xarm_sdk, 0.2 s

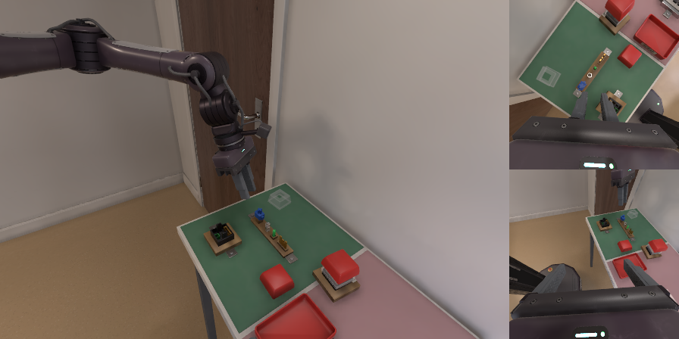R 359 -138 220, 12 75 -65, 99 -7 11, 110. L 546 213 137, 22 -25 -94, -73 -68 1, 24. Camera 373 -240 529, 32 76 -56, 93 -37 2
right.set_servo_cartesian([359.4, -137.6, 220.3, 170.9, -48.4, 93.0])
right.set_gripper_position(850)
left.set_servo_cartesian([545.7, 213.2, 136.5, 179.4, -19.4, -47.1])
left.set_gripper_position(186)

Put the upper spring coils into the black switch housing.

right.set_servo_cartesian([359.2, -137.7, 220.3, 170.8, -48.5, 93.0])
left.set_servo_cartesian([575.9, 193.1, 105.0, 179.8, -14.3, -48.2])
